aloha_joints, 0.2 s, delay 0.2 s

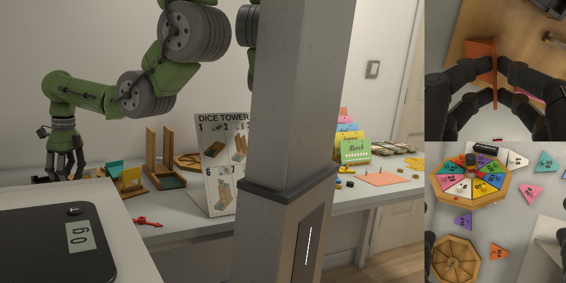R joints 74 -44 74 99 125 141 -117, 174 -530 314, 9 -33 -94, -97 18 -16, 126, tips 18 -74 147, 18 74 147, -18 74 147, -18 -74 147. L joints 3 -23 56 60 144 112 -113, 441 213 79, 0 -1 -100, 28 -96 1, 0, tips 18 6 146, 18 -8 146, -18 -7 146, -18 8 146. Torso joints 847. Base. Camera -418 687 460, 59 -77 -26, -78 -62 6
[0.049, -0.405, 0.969, 1.040, 2.509, 1.957, -1.979, 0.00, 0.018, 0.006, 0.146, 0.018, -0.008, 0.146, -0.018, -0.007, 0.146, -0.018, 0.008, 0.146, 1.298, -0.762, 1.297, 1.722, 2.187, 2.462, -2.045, 1.00, 0.018, -0.074, 0.147, 0.018, 0.074, 0.147, -0.018, 0.074, 0.147, -0.018, -0.074, 0.147, 0.847, 0.000, 0.000, 0.000]

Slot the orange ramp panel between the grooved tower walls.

[0.045, -0.435, 1.014, 1.071, 2.484, 2.005, -1.987, 0.00, 0.018, -0.009, 0.138, 0.018, 0.016, 0.134, -0.018, 0.017, 0.133, -0.018, -0.016, 0.134, 1.298, -0.762, 1.296, 1.722, 2.187, 2.461, -2.045, 1.00, 0.018, -0.074, 0.147, 0.018, 0.074, 0.147, -0.018, 0.074, 0.147, -0.018, -0.074, 0.147, 0.848, 0.000, 0.000, 0.000]
